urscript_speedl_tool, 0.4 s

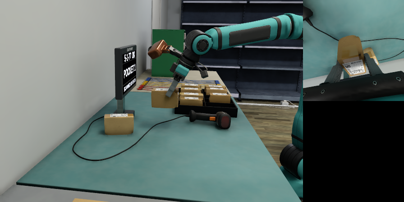R 80 238 1046, -44 89 8, -19 0 -98, 55. Camera 1219, 0 26 97, 100 -2 0

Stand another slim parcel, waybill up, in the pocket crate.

speedl(in_tool([0.100, -0.209, -0.051, -0.02, 0.00, -0.02]), a=5)
rq_move(135)
